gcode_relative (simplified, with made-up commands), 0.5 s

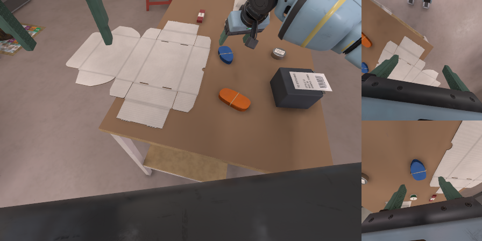R 713 -260 111, 46 3 -89, -5 100 0, 80. L 456 139 318, 0 0 -100, 0 100 0, 110. Base. Head -7 60. Camera 200 -8 473, 49 -6 -87, -12 -99 0

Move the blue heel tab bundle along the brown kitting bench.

T1 G91 G1 X11.9 Y-6.3 Z-28.5 A0.0 B-0.5 C-1.0 S80.0
